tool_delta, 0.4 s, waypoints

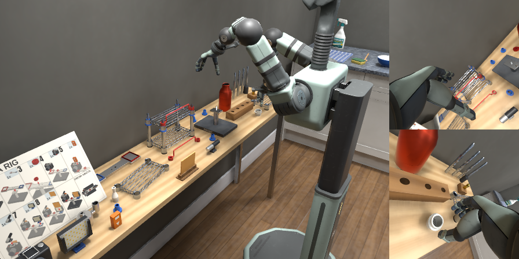R 396 828 1825, -1 100 0, -4 0 100, 54, tips 12 6 104, 18 73 106, 3 73 105, -10 73 102. L 69 509 1469, 0 100 0, 79 0 -61, 81, tips 13 10 103, 18 -89 104, 3 -89 105, -11 -90 102. Base. Camera 914, 0 49 87, 100 -1 0

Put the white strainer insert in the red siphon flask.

R506503533499500530499t500500500i500500499m500500500r500500500 L499500499500500500500 B500500500
